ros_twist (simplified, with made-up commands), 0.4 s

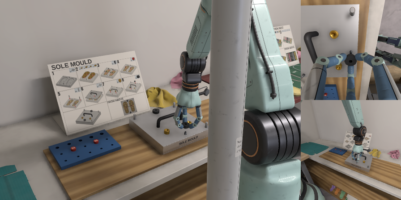R 384 -142 99, 1 0 -100, -85 52 -1, 26, tips 0 -21 146, 17 10 146, -19 11 146. Base. Camera -297 527 657, 73 -53 -44, -58 -82 3

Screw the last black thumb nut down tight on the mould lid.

twist: {linear: {x: 0.002, y: -0.003, z: -0.039}, angular: {x: 0.00, y: 0.00, z: 0.00}}
gripper: {position: 0.011}
thumb: {thumb_x: 0.000, thumb_y: 0.000, thumb_z: 0.000}
index: {index_x: 0.000, index_y: 0.000, index_z: 0.000}
middle: {middle_x: 0.001, middle_y: 0.002, middle_z: -0.002}
cmd_vel: {linear: {x: 0.000, y: 0.000}, angular: {z: 0.000}}
